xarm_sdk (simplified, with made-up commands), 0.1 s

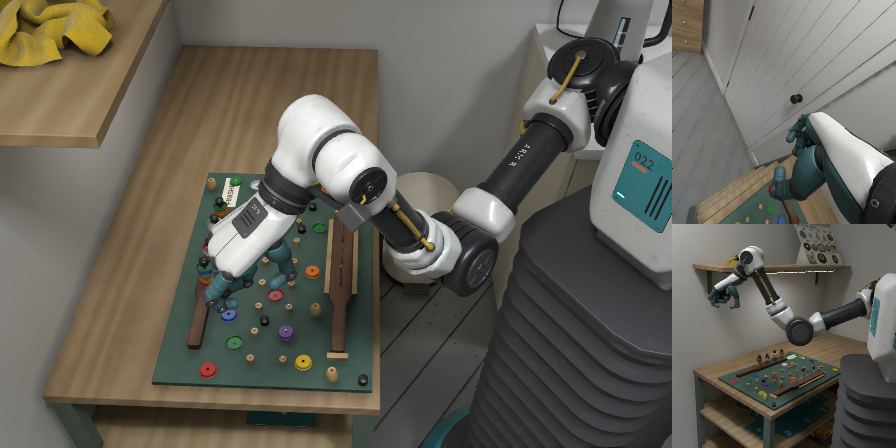R 592 -145 422, 0 0 -100, 100 0 0, 25, tips 16 19 107, 16 74 107, 6 44 75, -9 40 66, -21 39 60. Base. Camera 769 324 1048, -37 -60 -71, -85 53 0
arm.set_servo_cartesian([591.9, -145.0, 422.3, 180.0, -0.2, 90.0])
arm.set_gripper_position(218)
arm.move_thumb(16.2, 19.4, 106.7)
arm.move_index(16.4, 74.4, 107.5)
arm.move_middle(6.0, 43.5, 74.8)
arm.move_ring(-9.5, 40.3, 66.1)
arm.move_little(-20.9, 38.7, 59.7)
base.move(0.0, 0.0, 0.0)

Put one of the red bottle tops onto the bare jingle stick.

arm.set_servo_cartesian([592.1, -147.9, 417.6, 180.0, -0.3, 89.5])
arm.set_gripper_position(214)
arm.move_thumb(16.3, 19.6, 106.8)
arm.move_index(16.2, 74.1, 107.6)
arm.move_middle(6.0, 42.8, 74.2)
arm.move_ring(-9.5, 40.4, 66.0)
arm.move_little(-20.7, 38.6, 59.7)
